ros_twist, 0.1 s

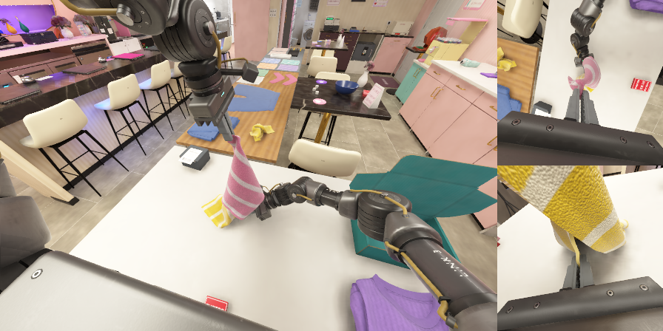R 464 143 27, -36 79 -50, 91 41 0, 3. L 450 160 436, 18 -18 -97, -98 0 -18, 5. Base. Head 15 45. Camera 129 21 673, 68 18 -71, 26 -97 0

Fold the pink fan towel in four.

right_twist: {linear: {x: 0.000, y: 0.000, z: 0.000}, angular: {x: 0.00, y: 0.00, z: 0.00}}
right_gripper: {position: 0.000}
left_twist: {linear: {x: 0.000, y: 0.000, z: 0.000}, angular: {x: 0.00, y: 0.00, z: 0.00}}
left_gripper: {position: 0.006}
cmd_vel: {linear: {x: 0.000, y: 0.000}, angular: {z: 0.00}}
head: {pan: 0.00, tilt: 0.00}
